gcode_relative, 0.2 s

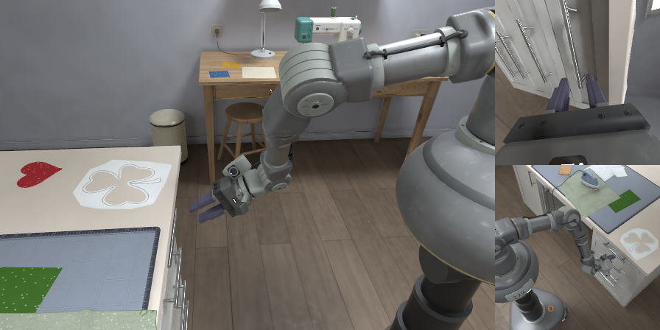R 239 563 85, 0 87 -50, 0 50 87, 34. Camera -444 508 693, 82 -9 -56, -9 -100 2

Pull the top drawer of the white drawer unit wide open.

G91 G1 X0.1 Y16.2 Z-9.2
